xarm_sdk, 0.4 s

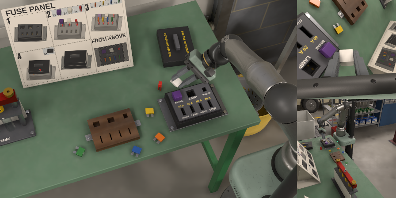R 406 314 935, 9 73 -68, 55 53 64, 27. Camera -322 696 2161, 48 -18 -86, -32 -95 2
arm.set_servo_cartesian([406.1, 313.9, 934.7, 136.6, -20.8, 152.2])
arm.set_gripper_position(207)

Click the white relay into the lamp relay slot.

arm.set_servo_cartesian([388.2, 273.9, 937.2, 164.1, -50.7, 109.0])
arm.set_gripper_position(130)
